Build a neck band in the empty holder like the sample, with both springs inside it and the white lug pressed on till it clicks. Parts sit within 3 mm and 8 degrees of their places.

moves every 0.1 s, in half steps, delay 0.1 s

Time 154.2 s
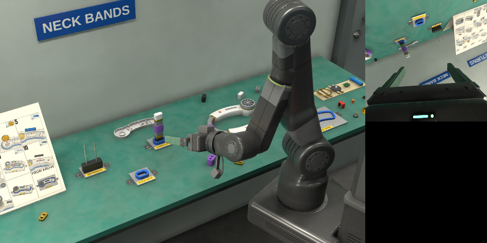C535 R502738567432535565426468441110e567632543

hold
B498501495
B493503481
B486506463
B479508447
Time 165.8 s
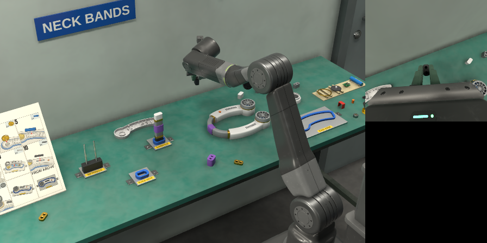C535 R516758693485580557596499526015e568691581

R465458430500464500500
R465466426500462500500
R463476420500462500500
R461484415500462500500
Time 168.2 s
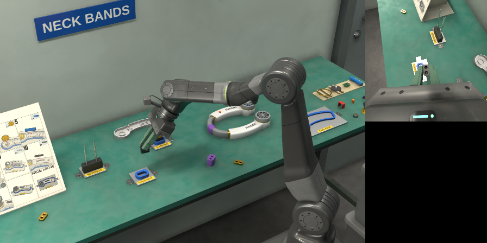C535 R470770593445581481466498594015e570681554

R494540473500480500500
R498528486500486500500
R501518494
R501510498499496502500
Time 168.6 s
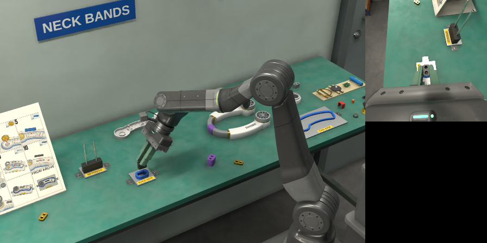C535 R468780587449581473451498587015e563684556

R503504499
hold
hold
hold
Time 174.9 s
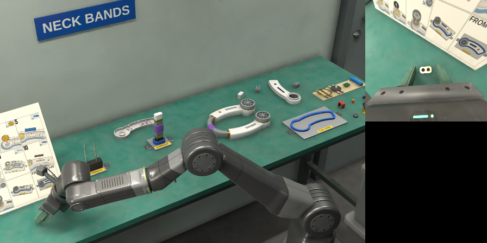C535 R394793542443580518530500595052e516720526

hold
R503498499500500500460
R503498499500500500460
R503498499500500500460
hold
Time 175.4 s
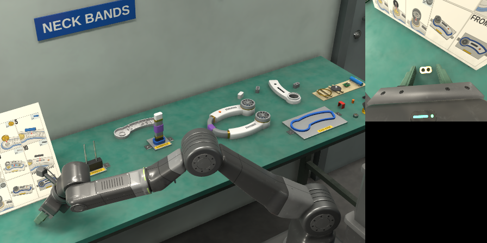C535 R394793542443580518530500595040e516720526

R502498501500500500460
hold
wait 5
R503484499
R504468502
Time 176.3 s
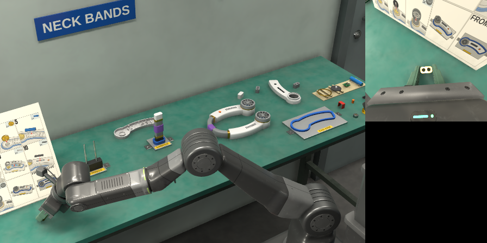C535 R394792542443580518530500595031e516720526

R516442509500508500500
R534428522500518500500
R560436538500524500500
R582458552500526500500
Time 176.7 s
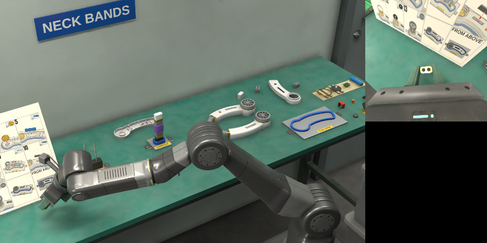C535 R401779546445580524540500592031e523711527

R595480562500526500500
R599492563501526498500
R599500563501526498500
R600500562500526500500
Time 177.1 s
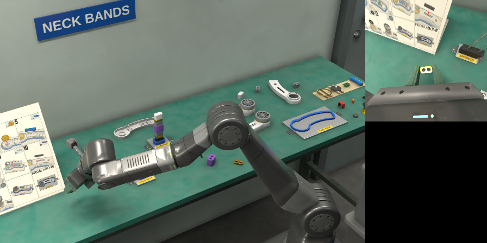C535 R421777559450580534556500583031e536698531

R601498562498526499500
R600498562499526497500
R600498562501526498500
R600500562500526500500
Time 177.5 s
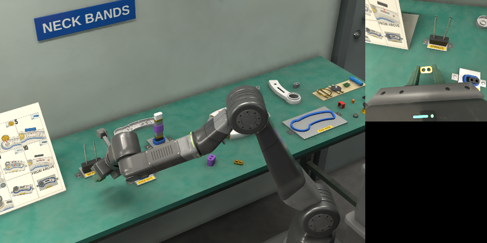C535 R442777572458580542571500571031e548690536

R600498562500526500500
R598498561501526498500
R586500553499522497500
R570502544498518499500
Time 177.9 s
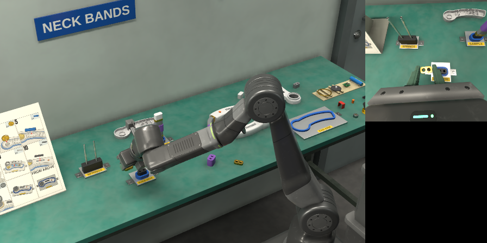C535 R462777585466581549582500557031e559684539

R547510527500514500500
R525518513500508500500
R508520506500504500500
R504514502500502500500
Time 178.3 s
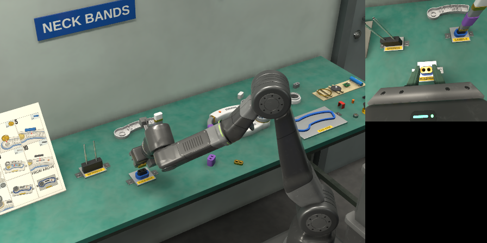C535 R468780589470581550586501551031e560683540

hold
hold
R502498501
hold
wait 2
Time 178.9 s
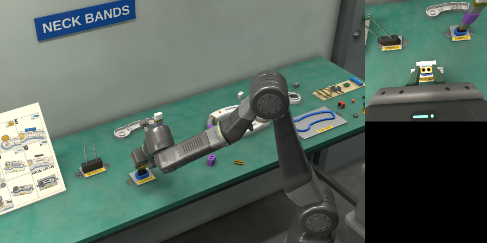C535 R468781589470581551586500551031e560684540

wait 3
R502508501
R499516502
R499516502
R502510501
R502504501
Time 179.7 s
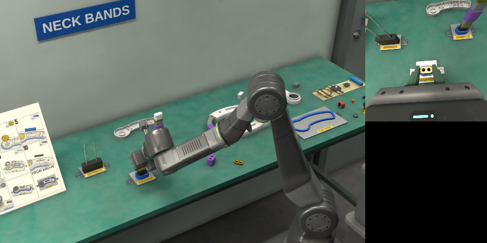C535 R468784589470581551586500551031e558684541

R502502501500502500517
hold
hold
hold
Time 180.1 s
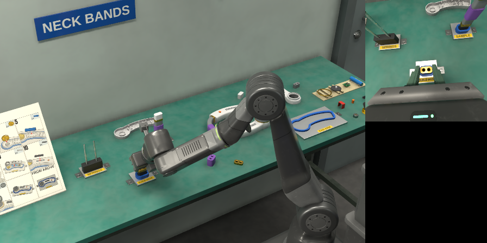C535 R468785589471581551587500550039e557685541

hold
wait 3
R503482497
R510468498502498501503
R531464514
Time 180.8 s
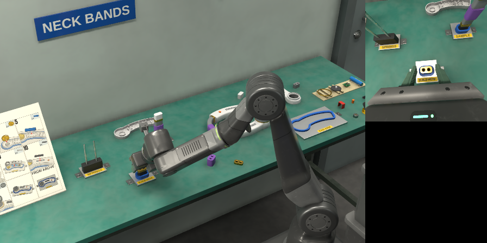C535 R468782589470581551587500550048e560684540

R553472539
R572482560
R581494573500498500500
R585500579
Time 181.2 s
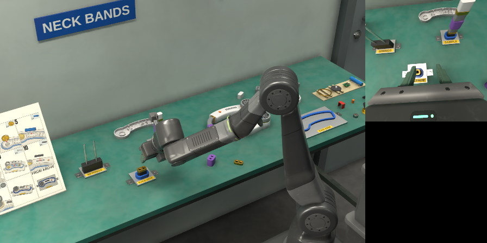C535 R480778598470580551586500551051e571680543

R585500579
R585500579500500500500
R585498579500498500500
R583498579
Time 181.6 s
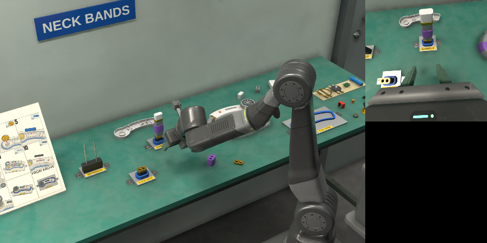C535 R498778614469581550585500552051e580677547

R584500577
R584500577
R585500579500498500500
R583500579
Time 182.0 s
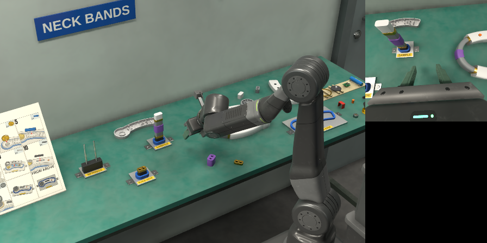C535 R516778631468581550585501553051e586677549

R583500579
R583498578501500498500
R585500579
R583500579501498498500
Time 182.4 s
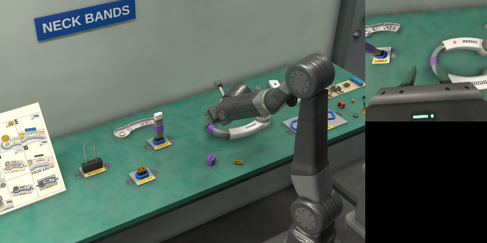C535 R533778648467581550584501554051e588677554

R583500579
R583500579
R584500577
R584500577500498500500
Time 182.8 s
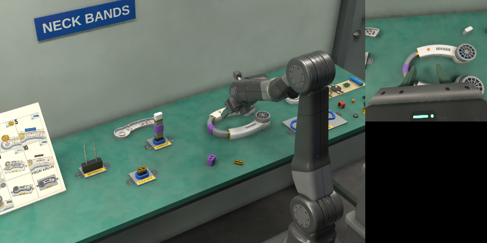C535 R551779664467581549584500555051e590679563

R584500577
R583500579
R582500576503498499500
R584500577
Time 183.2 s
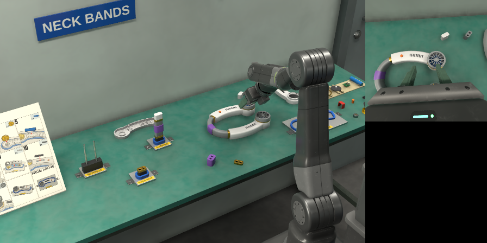C535 R569779681466581549583501556051e594682575

R584500577
R582500576500500500500
R582498576500498500500
R582498576
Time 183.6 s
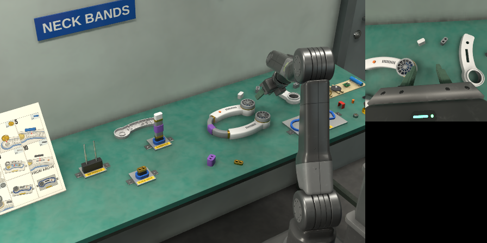C535 R587779698466580549582501557051e600688589

R584500577
R582500576
R582498576503498499500
R582498576
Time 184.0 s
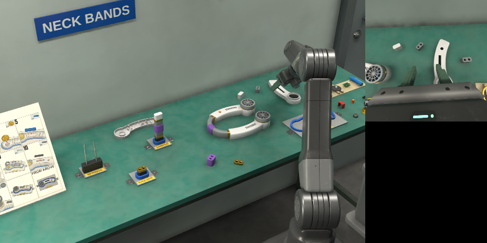C535 R605779714465580548582500558051e608698603

R580498575
R571500567500500500500
R559500555
R541506536
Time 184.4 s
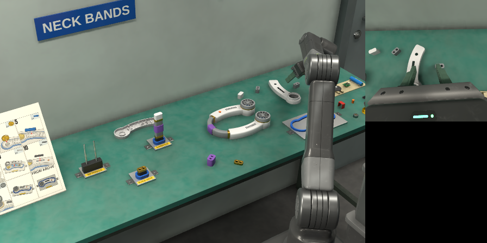C535 R619780728465580548581500559051e614707613

R524512519
R508514508
R501510503
R499504497
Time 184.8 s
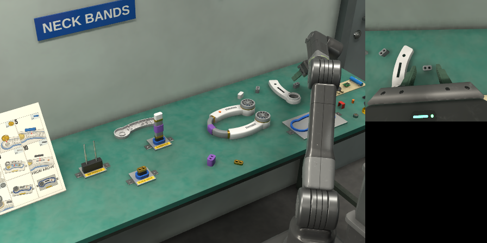C535 R626783734465580548581500559051e617714619

hold
R499498497
hold
R499498497500498500500
hold
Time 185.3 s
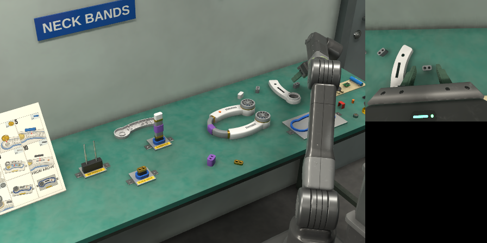C535 R626783734465580548581500559051e617714619

R497504501
R495514507
R493526510500502500500
R493534510
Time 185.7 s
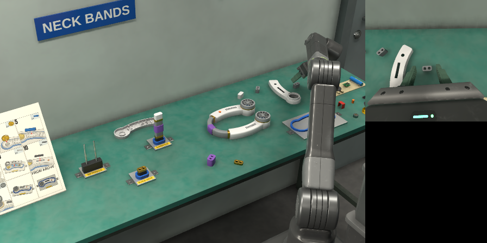C535 R625785735465580548581500559051e617716620

R495532507
R497524503
R498514499
hold
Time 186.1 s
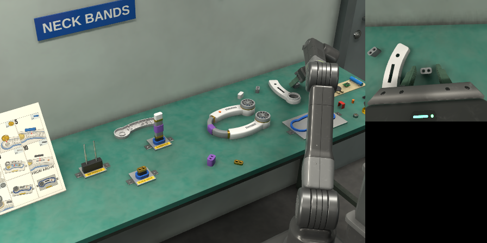C535 R624792737465580548581500559051e617719623

hold
R501496498500500500460
R501498498500500500460
R499498497502500501460
hold
